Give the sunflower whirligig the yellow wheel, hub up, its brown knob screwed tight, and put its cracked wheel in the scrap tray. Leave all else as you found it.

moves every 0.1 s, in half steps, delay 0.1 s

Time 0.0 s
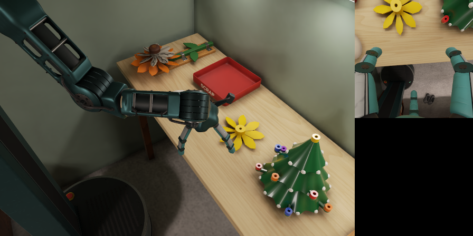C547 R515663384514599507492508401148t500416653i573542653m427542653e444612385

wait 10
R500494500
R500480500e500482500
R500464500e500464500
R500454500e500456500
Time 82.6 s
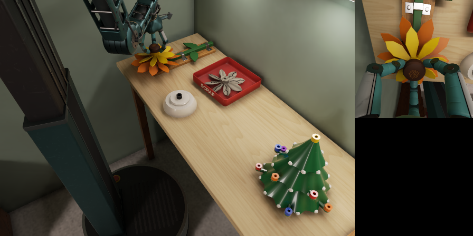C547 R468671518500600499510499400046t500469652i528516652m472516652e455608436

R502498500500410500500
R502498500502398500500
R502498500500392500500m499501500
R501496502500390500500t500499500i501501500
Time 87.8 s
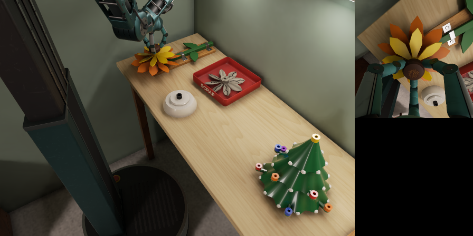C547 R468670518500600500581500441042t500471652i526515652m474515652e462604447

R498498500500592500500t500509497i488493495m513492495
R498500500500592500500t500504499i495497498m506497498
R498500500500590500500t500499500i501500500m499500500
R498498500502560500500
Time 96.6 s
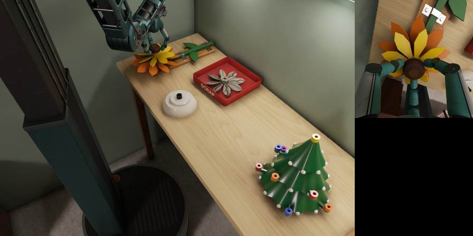C547 R468670518500600500559500420051t500466652i529517651m470517652e459606441

R501500502500390500500t500499500i502501501
R501498502500390500500t500499500
R501498502500390500500t500499500
R500500500500390500500t500503500i498499500m503498500
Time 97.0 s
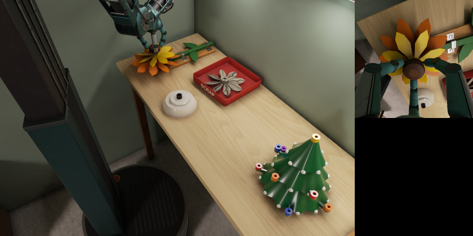C547 R468670518501600500599499490054t500465652i531518652m470518652e464600455

R500500500500390500500t500505500i496498500m504498500
R500498500498400501500m504498500
R498498500498442501500t500499500i496498500m504498500
R500498502500480500500t500503499i497498499m504498499
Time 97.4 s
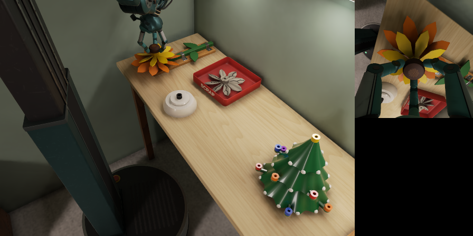C547 R468670518500600500584500554046t500469652i527516652m472516653e466591467

R500500500t500508498i491495497m511494496
Rt500513496i486492494m516491493
R498500500500510500500t500512496i486492494m516491493
R500500500500544500500
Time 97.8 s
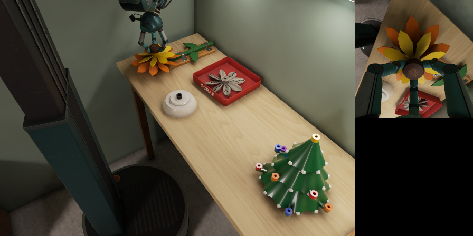C547 R468670518500600500584500555042t500470652i525514652m474515652e466591468

R500500500500576500500
R500500500500590500500
R500500500500594500500
R498500500502594500500
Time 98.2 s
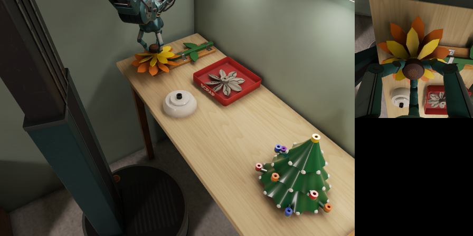C547 R468670518500600499600500493042t500470652i525514651m474515652e465599456

R498500500502592499500
R498500500500592500500
R498500500500592500500
R498500500500592500500
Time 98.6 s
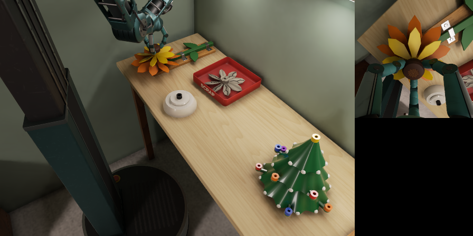C547 R468670518500600500577500437042t500471652i525514651m474515652e461604446

R498500501500592498500t500508497i491495496m511494496
R498500501500592498500t500502499i497498499m503498499
R498498501500582500500t500499500i501500500m499500500
R500500502500548500500t500499500m499501500
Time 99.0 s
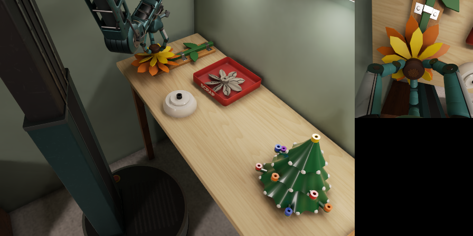C547 R468670518500600500520500402043t500470652i526515651m473515652e456608437

R500500502500504498500t500498500i501501500m498501500
R500502500499456498500t500497500i501501500m498501500
R500502498499420498500t500497500m498501500
R502500500500402500500i501500499
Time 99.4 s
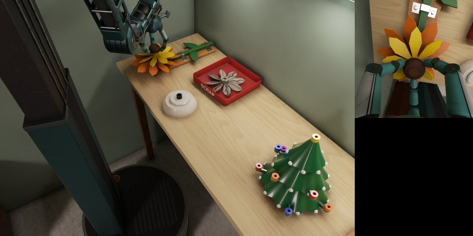C547 R468670518501600500537499407050t500467652i529517652m471517652e457607438

R502500500500394502500
R501500502500390500500t500499500i501501500
R501500502500388500500t500499500i502501501
R501498502500390500500t500499500m499500500
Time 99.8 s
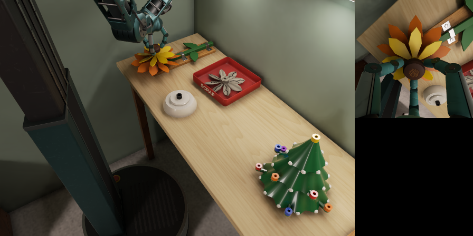C547 R468670518501600500589499454052t500466652i529517651m470517652e461604446

R500498500500390502500t500501500i500500501m501499500
R500500500498390501500t500504500i497498500m504498500
R500500500498394500500i496498500
R498498500500430500500t500504500i496498500m504498500
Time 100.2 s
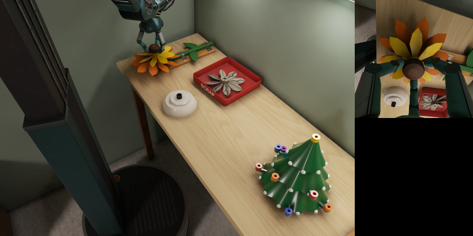C547 R468670518500600500590500544047t500468652i528516652m472516652e466592465

R498498500500478500500t500501500i499499500m501499500
R502500500500534500500t500505499i494497498m507496498
R502500500500582500500t500510497i488493495m513492495
R500500500500606500500t500512496i485491494m516491493
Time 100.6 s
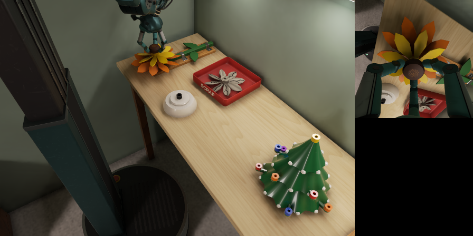C547 R468670518500600500597500526043t500470652i525515652m474515652e466595462

R500500500500610500500
R500500498502610500500
R499498498502610500500
R499498498502610500500
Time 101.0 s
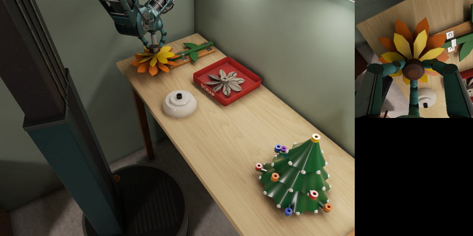C547 R468670518500600500590500456042t500470652i525514652m474515652e463602451

R498500500500610500500t500509497i489494496m513493495
R498500500500606498500t500504499i495497498m505497498
R498498500500600498500t500499500i501500500m499500500
R498498501502574499500t500499500
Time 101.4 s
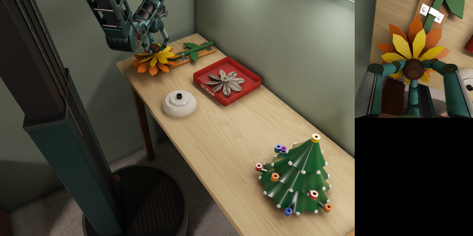C547 R468670518500600499521499402044t500469652i526515652m474515652e456608437

Rt500498500i501501500m499501500
R498500500500484500500t500497500i501501500m498501500
R500500498498438500500t500497500i501501500m498501500
R502502499498410500500i501501499m498501500
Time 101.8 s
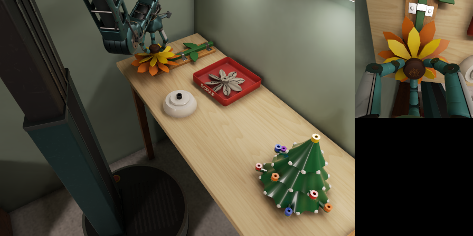C547 R468670518500600500519500402049t500467652i528516652m472516652e455608436

R502500500500398500500m498501500
R500500502500392500500t500499500i502501500
R500500502500390500500
R501500502500390500500t500499500
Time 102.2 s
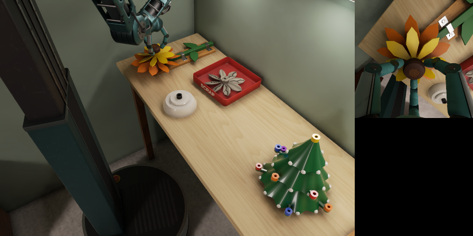C547 R468670518501600500588499453053t500465652i530517652m470517652e462603448

R502500500500390500500
R500498500500390502500t500503500i498499500m503498500
R500498500498390501500t500504500i497498500m504498500
R500498500498404500500t500504500m504498500
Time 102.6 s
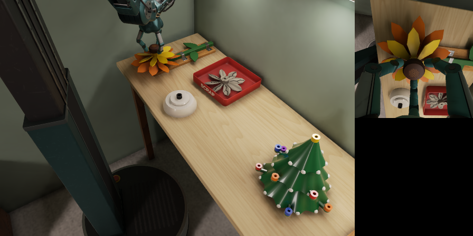C547 R468670518500600500597500523051t500466652i529517652m471517652e465597459

R498498501500446500500t500499500i497498500m503498500
Rt500501500i499500500m502499499
R500500500500498500500t500506498i494496498m509495497
Rt500512496i488493495m515491494
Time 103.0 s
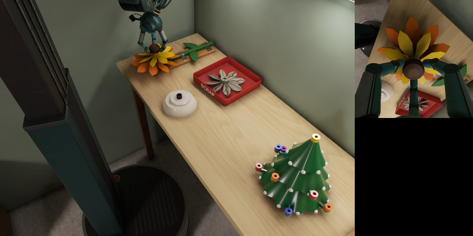C547 R468670518500600500584500555046t500468652i527515652m472516653e465591467

Rt500512496i485491494m517490493
R500500500500512500500
R500498500500546500500
R500498500500578500500
